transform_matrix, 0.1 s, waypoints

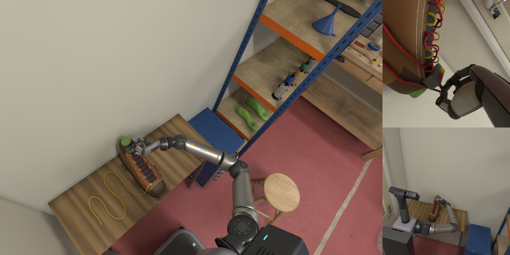R 620 -104 227, 93 36 0, -36 93 0, 0, tips 16 36 90, 16 48 91, 5 38 54, -8 36 48. Base. Camera 251 88 1043, 27 -46 -84, -68 -71 17
matrix: -0.002 -0.356 0.935 0.620 0.003 0.935 0.356 -0.104 -1.000 0.003 -0.001 0.227; gripper: 0.000; thumb: 0.016 0.036 0.090; index: 0.016 0.048 0.091; middle: 0.005 0.038 0.054; ring: -0.008 0.036 0.048
base: 0.000 0.000 0.000

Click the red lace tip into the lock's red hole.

matrix: 0.000 -0.363 0.932 0.620 0.002 0.932 0.363 -0.105 -1.000 0.002 0.000 0.228; gripper: 0.002; thumb: 0.014 0.028 0.090; index: 0.015 0.051 0.092; middle: 0.005 0.037 0.060; ring: -0.008 0.035 0.052
